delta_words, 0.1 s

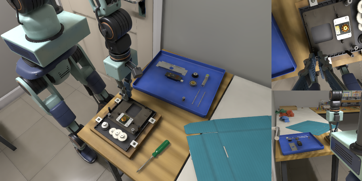R -68 522 437, 0 100 0, -59 0 -80, 8. Base. Camera 585, -5 75 65, 100 6 0

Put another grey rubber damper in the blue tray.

R up 6 close 8 B500500500
